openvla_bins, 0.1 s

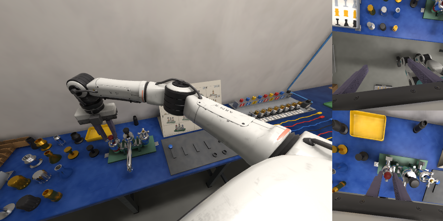R -259 119 512, 0 77 64, 96 -17 20, 33. L -436 229 131, 0 77 64, 87 -32 38, 128. Base. Head -30 40. Camera 571, 0 -77 -64

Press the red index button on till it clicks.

128 125 126 128 128 128 66 128 128 128 128 128 128 255 128 128 128 128 128
